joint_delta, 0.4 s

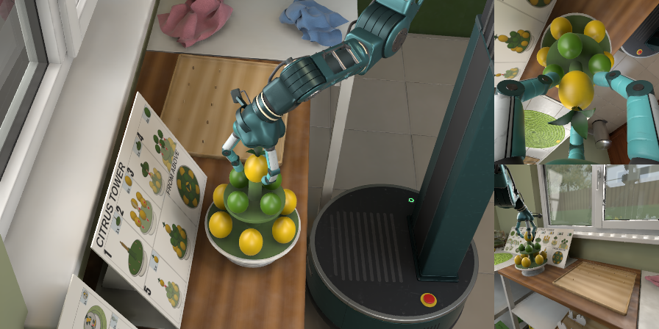R joints -50 36 69 -29 -78 -132, 464 376 250, -1 0 -100, -100 -2 1, 53, tips 0 -35 152, 30 18 152, -30 17 152. Torso joints 830. Base. Camera 504 1354 1320, -1 -68 -74, -100 -2 4

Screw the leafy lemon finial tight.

R540458574709593145478t500504500i496498500m503498500 B500500500
